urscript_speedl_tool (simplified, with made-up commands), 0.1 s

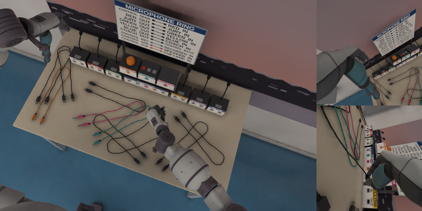R 110 1404 472, 39 69 61, -72 -19 67, 1, tips 18 43 153, 25 73 155, 9 56 78. L -311 881 550, 0 100 0, -34 0 -94, 119, tips 22 14 152, 30 -130 154, 6 -130 154. Base. Camera 1477, 7 94 34, 100 -7 0

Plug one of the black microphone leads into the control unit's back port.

right: speedl(in_tool([-0.035, 0.045, 0.059, -0.52, 0.14, -0.50]), a=5)
right: rq_move(255)
right: set_thumb([0.000, 0.000, 0.000])
right: set_index([0.000, 0.000, 0.000])
right: set_middle([0.000, 0.000, 0.000])
left: speedl(in_tool([0.000, 0.000, 0.000, 0.00, 0.00, 0.00]), a=5)
left: rq_move(0)
left: set_thumb([0.000, 0.000, 0.000])
left: set_index([0.000, 0.000, 0.000])
left: set_middle([0.000, 0.000, 0.000])
set_base([0.000, 0.000, 0.00])
